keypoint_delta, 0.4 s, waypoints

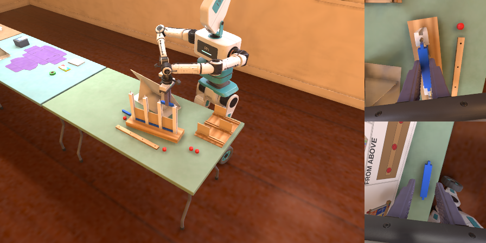R -138 1264 1871, 0 100 0, 51 0 86, 42. L -90 1040 1355, -1 100 1, -43 0 -90, 17. Base. Camera 1334, 0 66 75, 100 -1 0

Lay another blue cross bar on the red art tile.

R500500500 L499564500507501514493501484 B500500500
